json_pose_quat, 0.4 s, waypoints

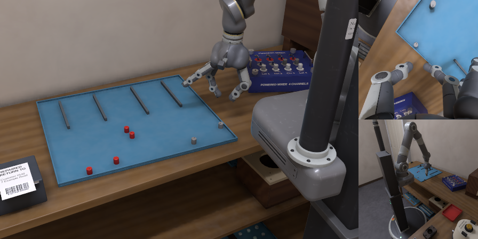R 454 89 911, 3 4 -100, 70 71 5, 25, tips 0 -25 176, 30 125 157, 0 23 178, -30 122 159. Base. Camera -567 599 1549, 79 -28 -55, -33 -94 0
{"arm": {"position": [0.454, 0.089, 0.911], "rotation": [0.009, 0.380, 0.925, 0.023], "gripper": 0.025, "thumb": [0.000, -0.025, 0.176], "index": [0.030, 0.125, 0.157], "middle": [0.000, 0.023, 0.178], "ring": [-0.030, 0.122, 0.159]}, "base": [0.000, 0.000, 0.000]}

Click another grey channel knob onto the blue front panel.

{"arm": {"position": [0.378, 0.218, 0.884], "rotation": [0.005, 0.306, 0.952, 0.025], "index": [0.030, 0.124, 0.157], "ring": [-0.030, 0.126, 0.156]}}
